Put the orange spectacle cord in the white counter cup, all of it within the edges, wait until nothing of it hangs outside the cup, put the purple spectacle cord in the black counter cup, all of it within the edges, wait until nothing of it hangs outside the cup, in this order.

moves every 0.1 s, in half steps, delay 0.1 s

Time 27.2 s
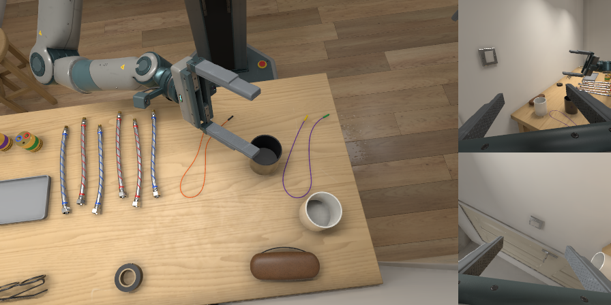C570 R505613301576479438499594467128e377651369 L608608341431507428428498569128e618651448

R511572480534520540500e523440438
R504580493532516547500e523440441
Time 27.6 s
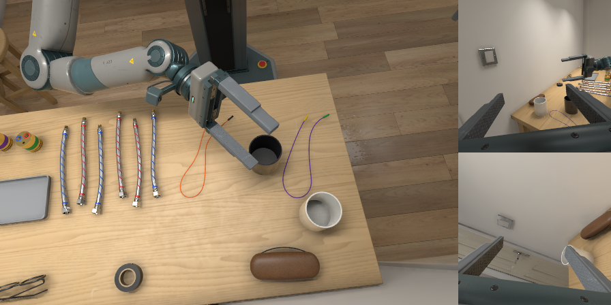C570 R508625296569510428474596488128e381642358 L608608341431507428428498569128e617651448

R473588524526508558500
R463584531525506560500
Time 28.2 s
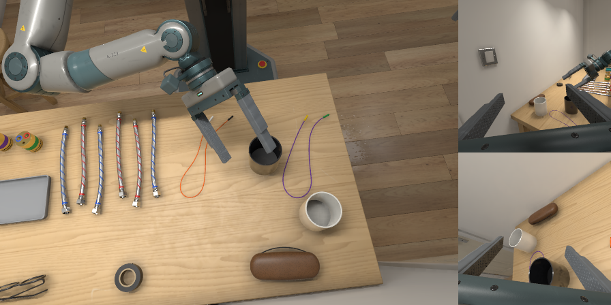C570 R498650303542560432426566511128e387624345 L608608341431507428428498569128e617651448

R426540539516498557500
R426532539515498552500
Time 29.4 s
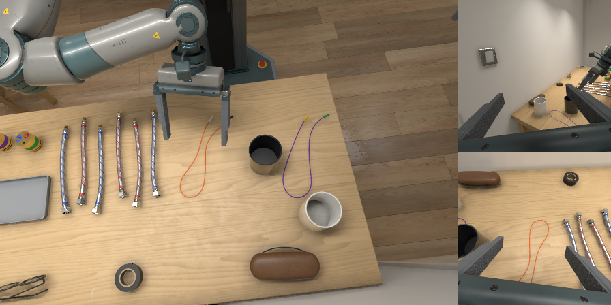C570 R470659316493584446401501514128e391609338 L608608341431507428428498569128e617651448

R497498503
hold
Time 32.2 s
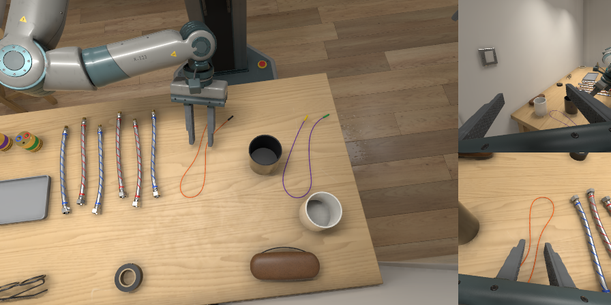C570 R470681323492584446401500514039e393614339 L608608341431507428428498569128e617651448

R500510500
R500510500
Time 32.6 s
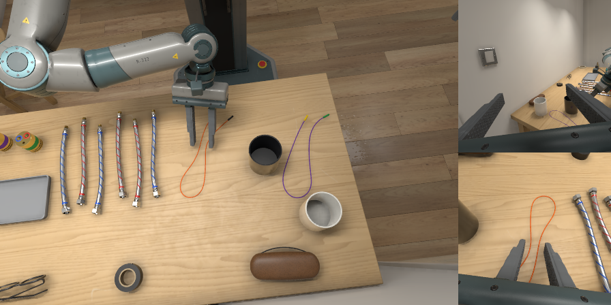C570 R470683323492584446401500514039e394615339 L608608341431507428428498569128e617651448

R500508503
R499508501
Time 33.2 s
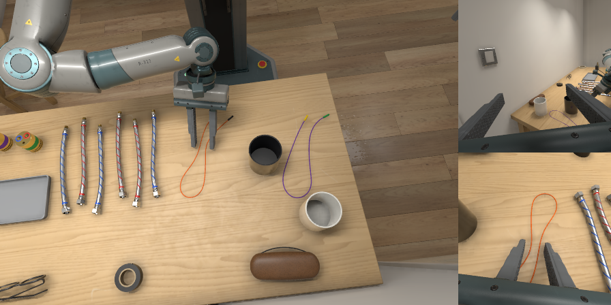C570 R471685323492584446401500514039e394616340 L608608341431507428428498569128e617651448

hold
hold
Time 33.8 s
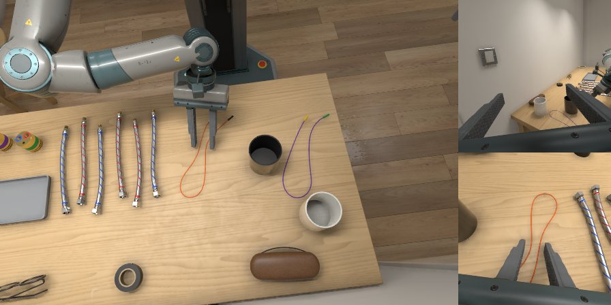C570 R471685323492584446401500513039e394616340 L608608341431507428428498569128e617651448

R497500503500500500467
hold
hold
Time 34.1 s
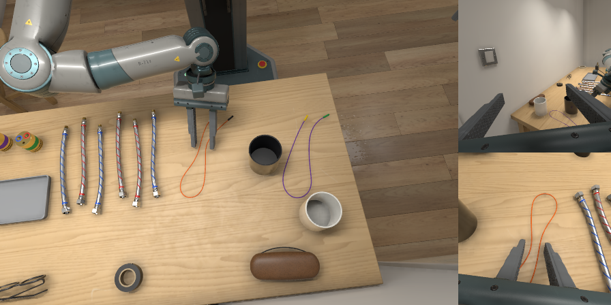C570 R471685323492584446401500513019e394616340 L609608341431507428428498569128e617651448

hold
hold
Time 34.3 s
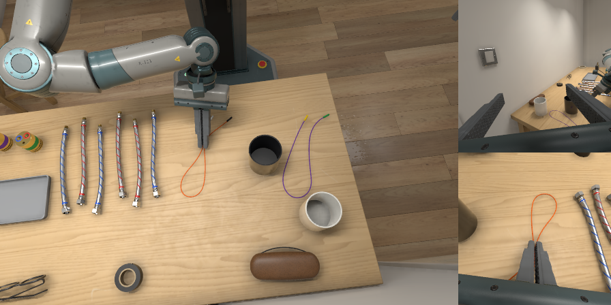C570 R471685323492584446401499514004e394616340 L609608341431507428428498569128e617651448

hold
R507484490
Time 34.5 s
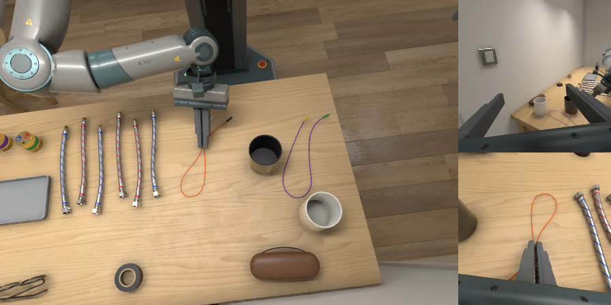C570 R471685323492584446401500513004e394616340 L608608341431507428428498569128e617651448

R519468476
R534446461500498500500
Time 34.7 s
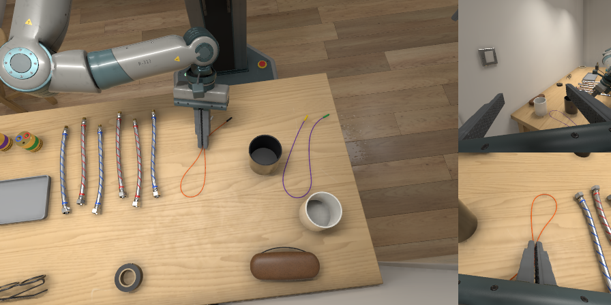C570 R471684322492584446401500513004e394616340 L608608341431507428428498569128e617651448

R543432452499494499500
R551418444499488499500
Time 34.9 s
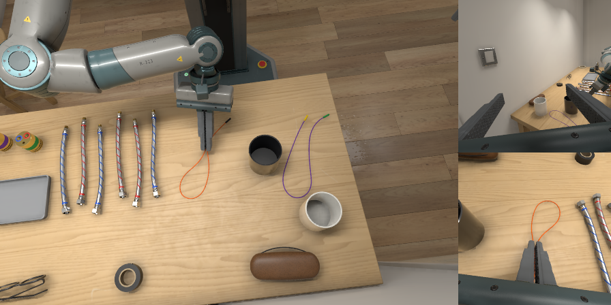C570 R475679318493584446401499513004e396613338 L608608341431507428428498569128e617651448

R559410440499484499500
R564406437497482500500
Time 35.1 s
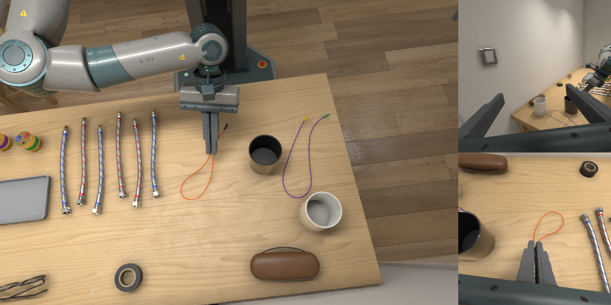C570 R479672313495584446400500509004e399608336 L609608341431507428428498569128e617651448

R568404436496480499500
R573406437496480499500
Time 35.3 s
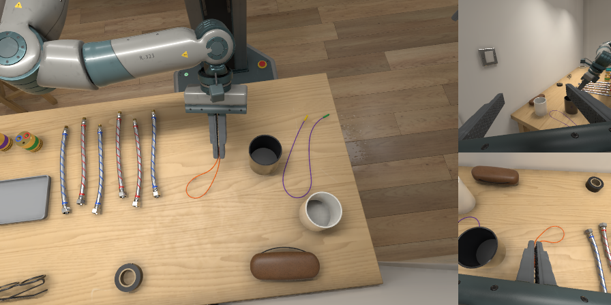C570 R487662306499583445400500502004e404599333 L608608341431507428428498569128e617651448

R574406438497480497500
R578408440497478497500
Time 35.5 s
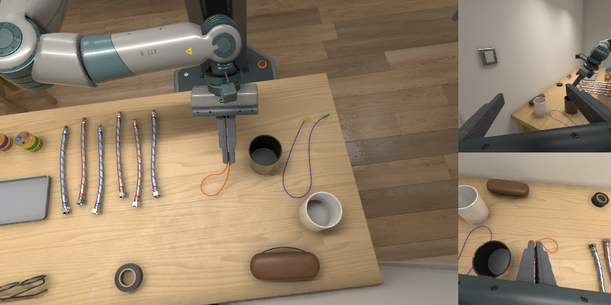C570 R492656301501583444400500497003e405596333 L609608341431507428428498569128e617651448

R580408441496478499500
R584410446496478499500
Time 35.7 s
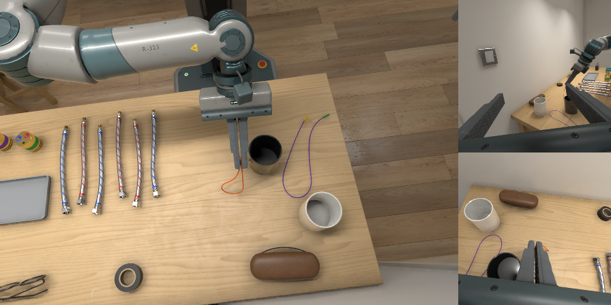C570 R499648296505583444400500491003e409591332 L608608341431507428428498569128e617651448

R587412448497480500500
R591416453497480497500
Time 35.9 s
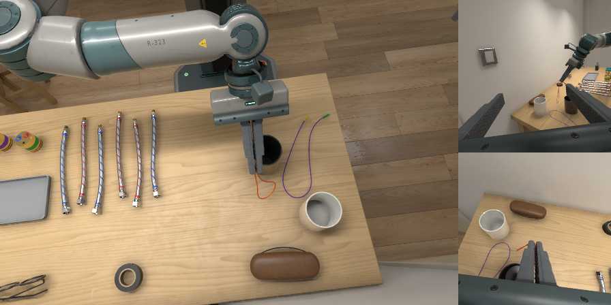C570 R507640291509582444401500484003e414586331 L608608341431507428428498569128e617651448

R597418456497480497500
R598426463497480497500
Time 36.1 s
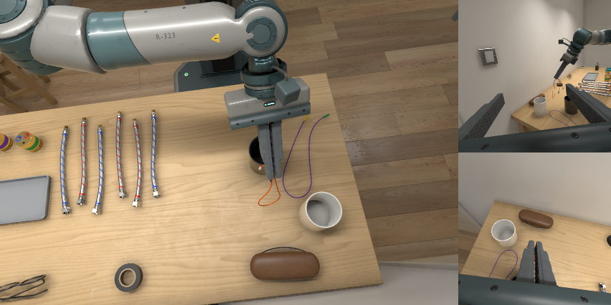C570 R515633286513582444402500478003e420581331 L609608341431507428428498569128e617651448

R599432470496480499500
R591446478496484499500
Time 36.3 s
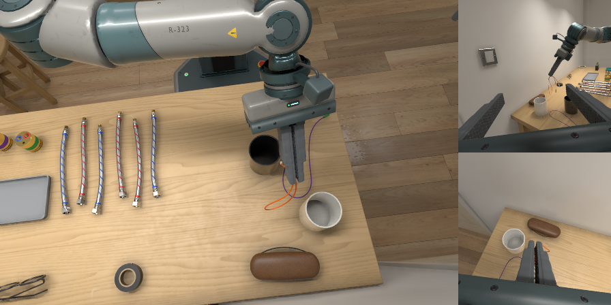C570 R524626283516582445404500473003e427577331 L608608341431507428428498569128e617651448

R579456487496488499500
R561470493
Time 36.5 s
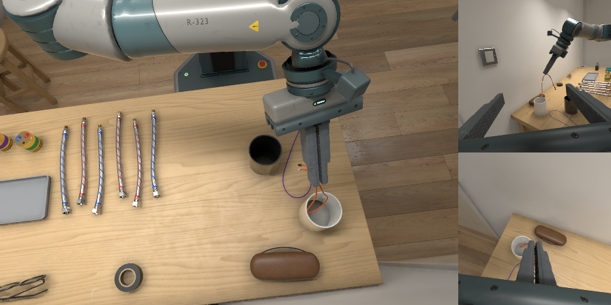C570 R532622281519581445405500468003e434575332 L609608341431507428428498569128e617651448

R545478498499496499500
R525488500
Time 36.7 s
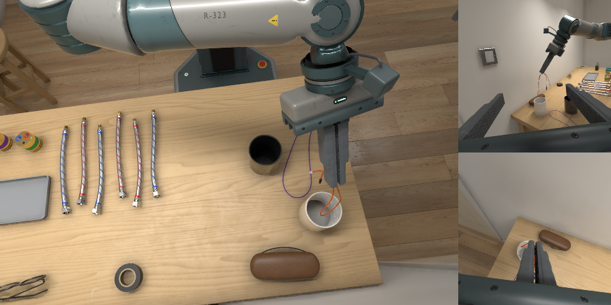C570 R538619280520581445406500466003e440573333 L609608341431507428428498569128e617651448

hold
hold
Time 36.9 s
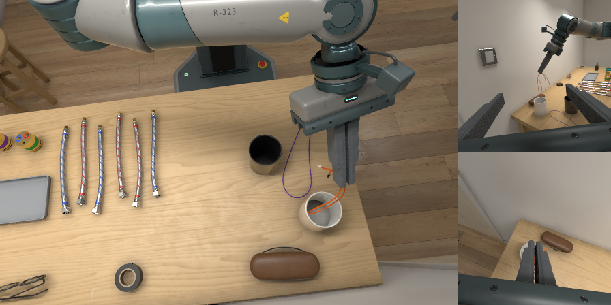C570 R540619280520581445406500466003e443572334 L609608341431507428428498569128e617651448

hold
hold
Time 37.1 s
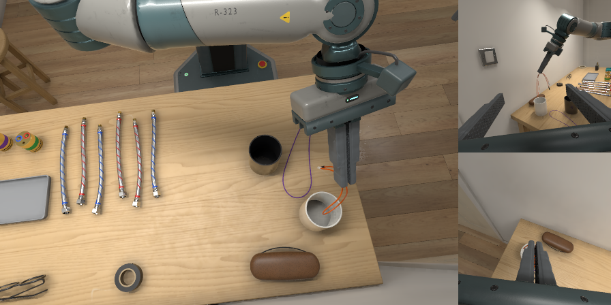C570 R540618280520581445406500466003e443572334 L608608341431507428428498569128e617651448

hold
hold
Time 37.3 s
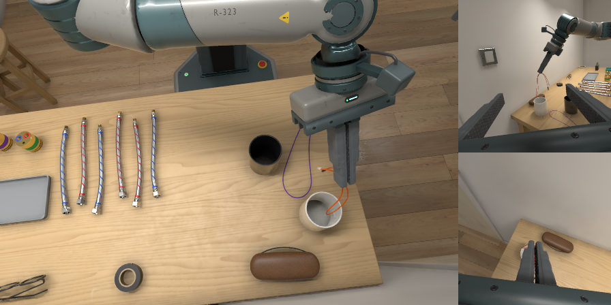C570 R540619280521581445406500466003e443572334 L608608341431507428428498569128e617651448

hold
hold
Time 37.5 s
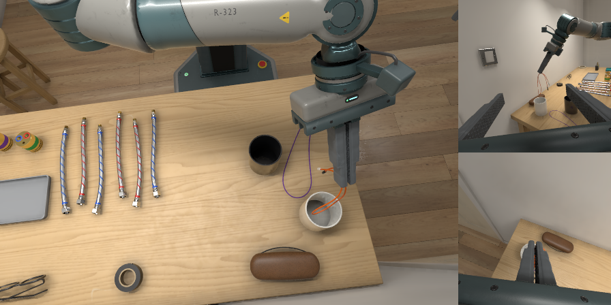C570 R540619280521581445406500466003e443572334 L609608341431507428428498569128e617651448

hold
hold
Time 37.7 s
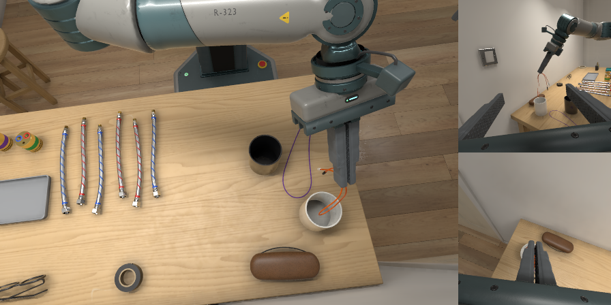C570 R540619280521581445406500466003e443572334 L608608341431507428428498569128e617651448

hold
hold
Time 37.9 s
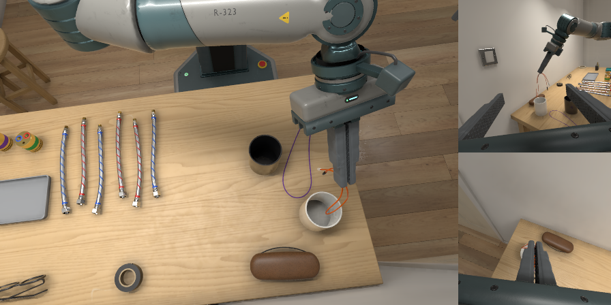C570 R540619280521581445406500466003e443572334 L608608341431507428428498569128e617651448

hold
hold
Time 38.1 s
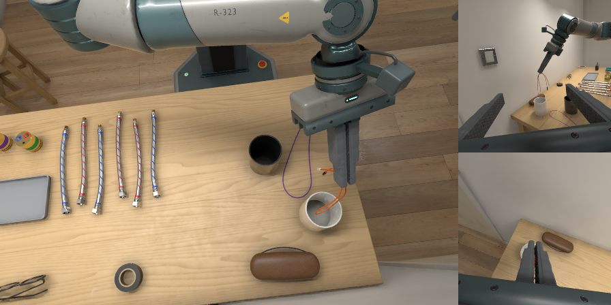C570 R540619280521581445406500466003e443572334 L608608341431507428428498569128e617651448

hold
hold
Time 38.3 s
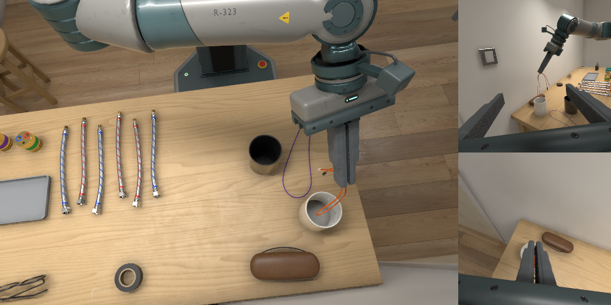C570 R540619280521581445406500466003e443572334 L608608341431507428428498569128e617651448

hold
hold
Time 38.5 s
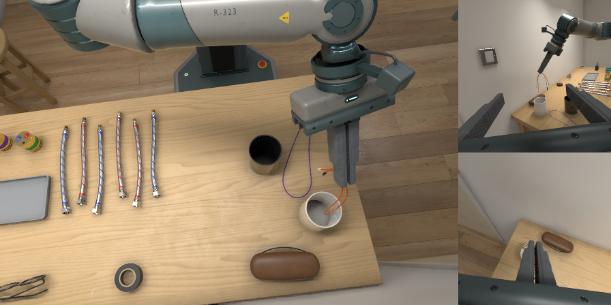C570 R540619280521581445406500466003e443572334 L608608341431507428428498569128e617651448

hold
R499512504
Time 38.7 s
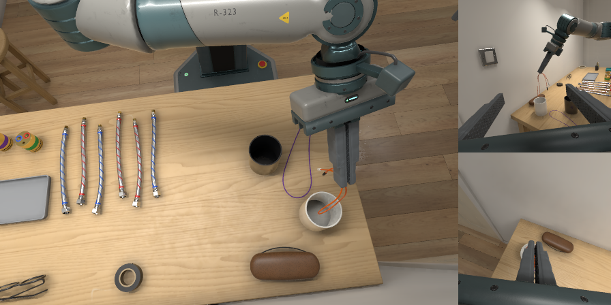C570 R540619280521581445406500466003e443572334 L608608341431507428428498569128e617651448

R499526504
R500544500
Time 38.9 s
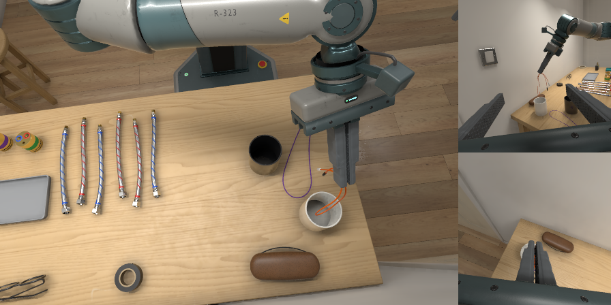C570 R540620280520581445406500466003e443573334 L608608341431507428428498569128e617651448

R503550492
R506552477
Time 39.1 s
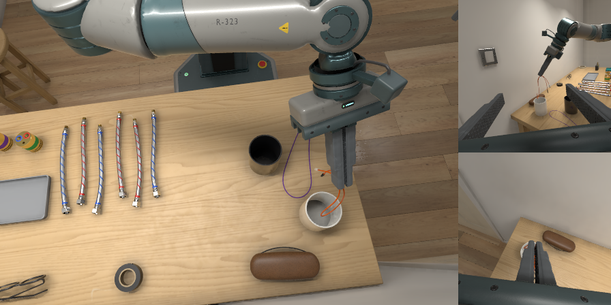C570 R541624280520581445406500466003e443575334 L608608341431507428428498569128e617651448

R512552463
R516548451
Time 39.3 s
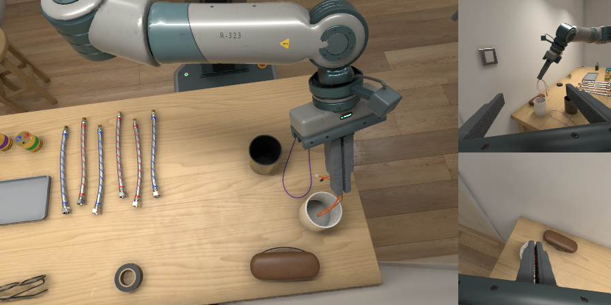C570 R541629278520581445406500466003e444578334 L608608341431507428428498569128e617651448

R517550449
R515552455497500500500
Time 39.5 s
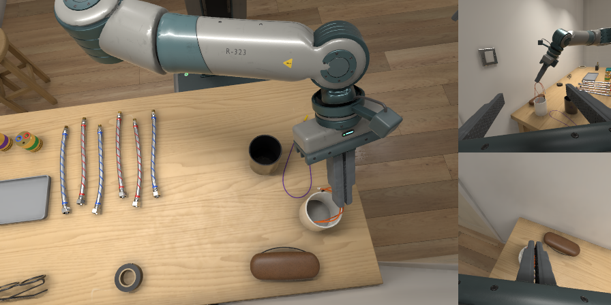C570 R544635272520581445406500466003e449582335 L608608341431507428428498569128e617651448

R512560466
R504568482
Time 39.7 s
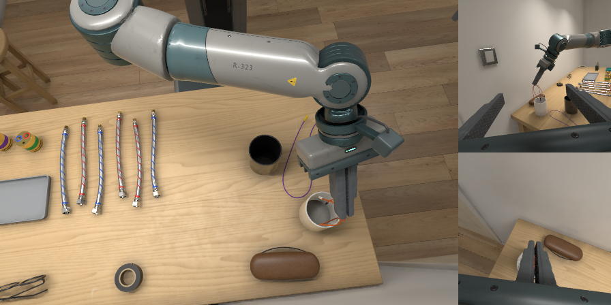C570 R545639269520581445406500466003e450584336 L609608341431507428428498569128e617651448

R499572499
R493574513
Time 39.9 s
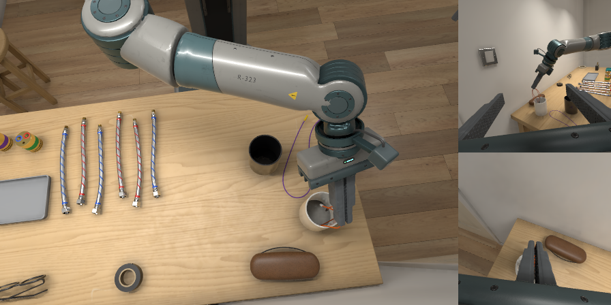C570 R545647267520581445406500466003e452589337 L609608341431507428428498569128e617651448

R490572524
R490568527e489536503
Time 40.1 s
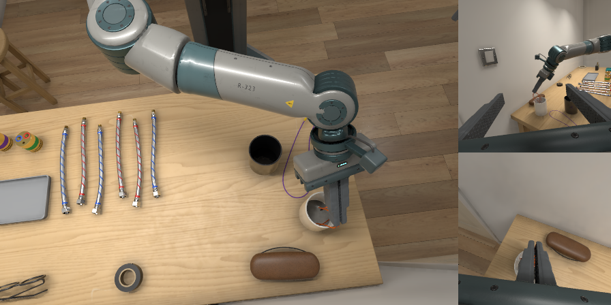C570 R545653269520581444406500466003e451593337 L608608341431507428428498569128e617651448

R490564527
R491558517
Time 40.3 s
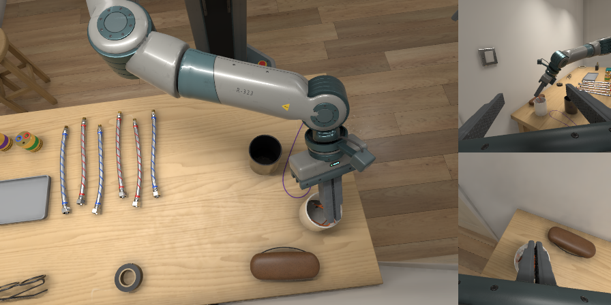C570 R544659271520580444406500466003e450596337 L608608341431507428428498569128e617651448

R494554511
R494544506
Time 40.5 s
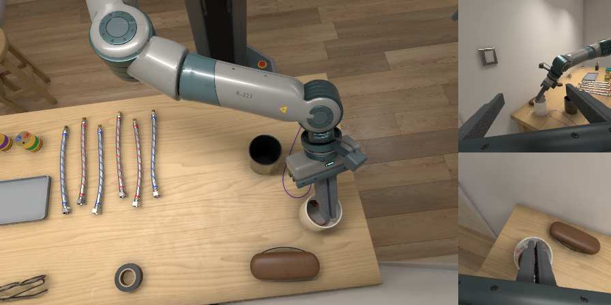C570 R544663272520580444406500466003e450598337 L608608341431507428428498569128e617651448

R496534504
R497520503
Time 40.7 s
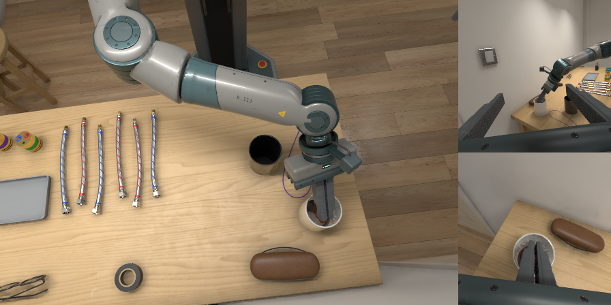C570 R543668272520581444406500466003e450601338 L609608341431507428428498569128e617651448

hold
R499500501
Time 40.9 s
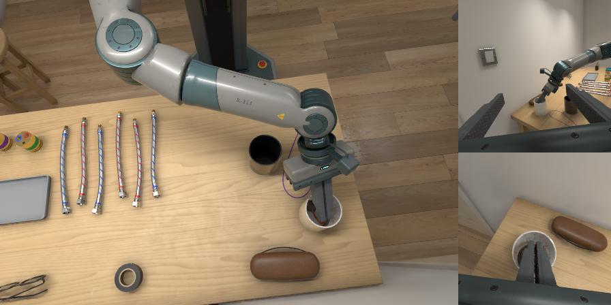C570 R543669272520581444406500466003e450602338 L608608341431507428428498569128e617651448

hold
hold
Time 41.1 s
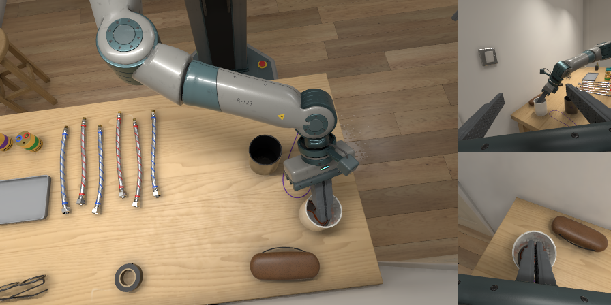C570 R544670272520580444406500466003e450602338 L608608341431507428428498569128e617651448

R497498503499500499510
hold
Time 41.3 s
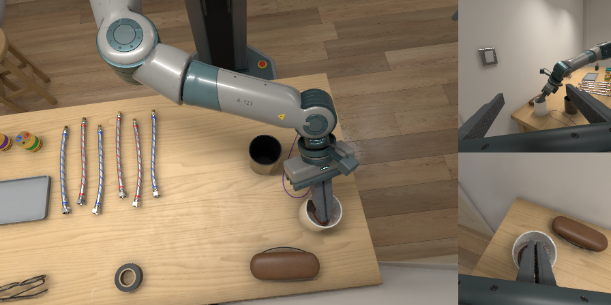C570 R544670272520580444406500466004e450602338 L608608341431507428428498569128e617651448

hold
hold
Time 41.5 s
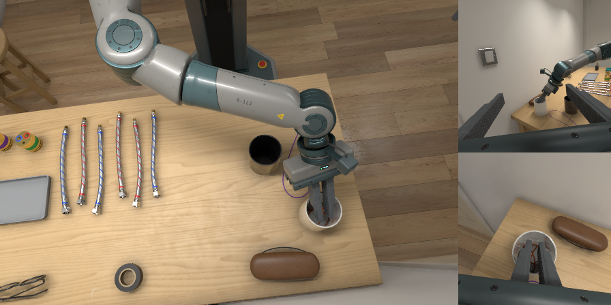C570 R543670272521580444406500466013e450602338 L608608341431507428428498569128e617651448

hold
hold
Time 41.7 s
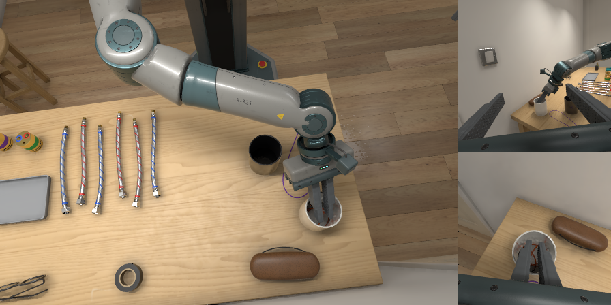C570 R543670272521580444406500466013e450602338 L608608341431507428428498569128e617651448

hold
R497478503
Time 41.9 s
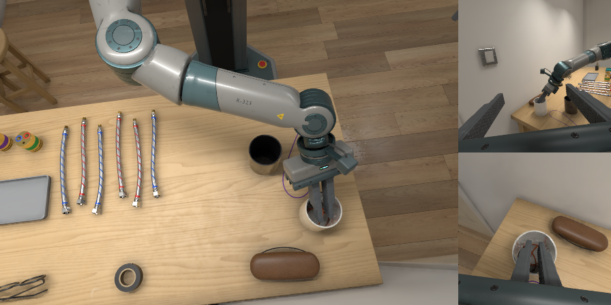C570 R544670272521580444406500466013e450602338 L608608341431507428428498569128e617651448

R496456507
R496432513
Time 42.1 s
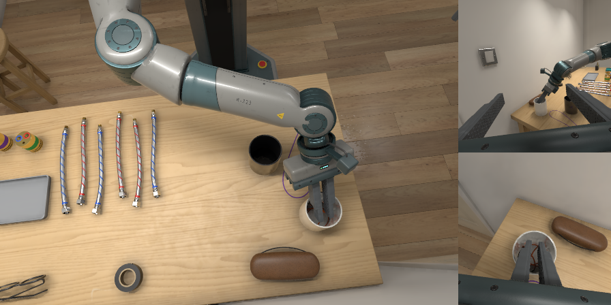C570 R543668272521580444406500466013e449602338 L609608341431507428428498569128e617651448

R497422525500500500516
R502424551501506501500
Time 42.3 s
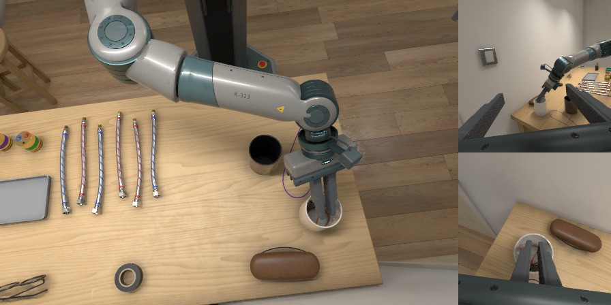C570 R543662273521580444406500466013e448599337 L608608341431507428428498569128e617651448

R506432578501512501530
R510454602501520501500
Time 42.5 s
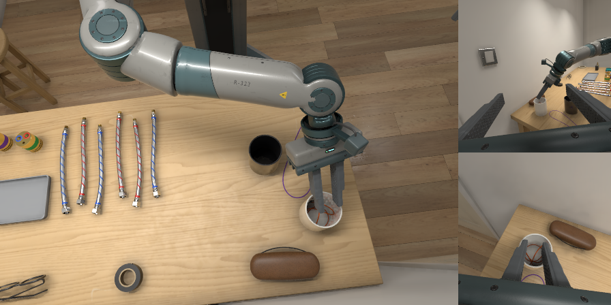C570 R543656278520580444405500467043e447595336 L608608341431507428428498569128e617651448

R513474613500524500515
R506506617500526500500
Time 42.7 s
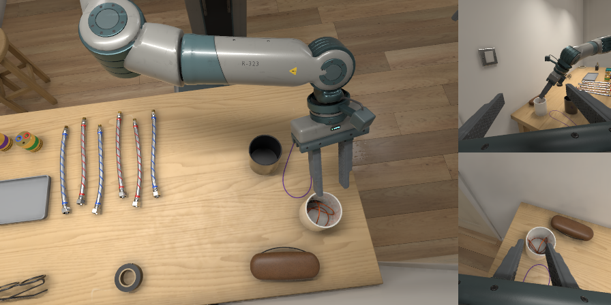C570 R545652287516580443404500473058e448593336 L608608341431507428428498569128e617651448

R498532615501526501500
R486558606503526500500
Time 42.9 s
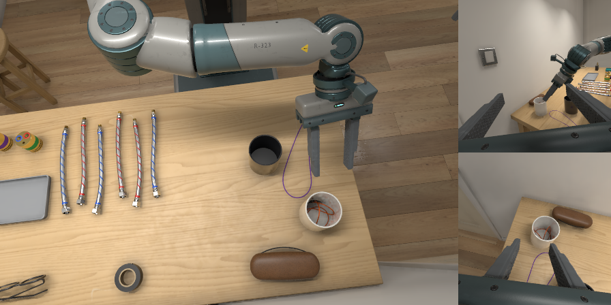C570 R545652297512580441402500481060e451593337 L609608341431507428428498569128e617651448

R482572596503526500500
R477582587501526501500
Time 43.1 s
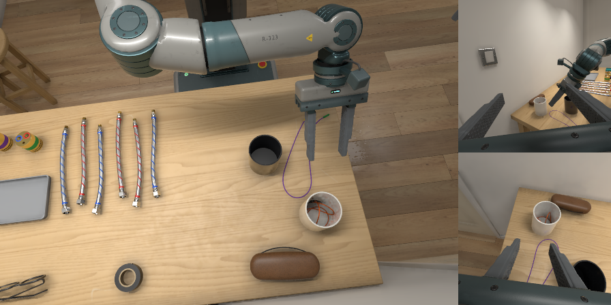C570 R544658306507581441401500488060e454596338 L609608341431507428428498569128e617651448

R475584578501524501500
R475580566501522501500
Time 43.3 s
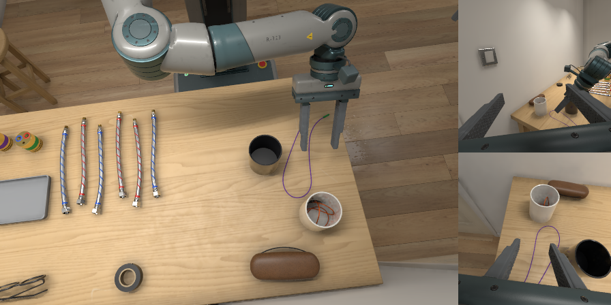C570 R542665314502581441400500496060e456602340 L608608341431507428428498569128e617651448

R475570555500520500500e518548521
R480556542500516500500
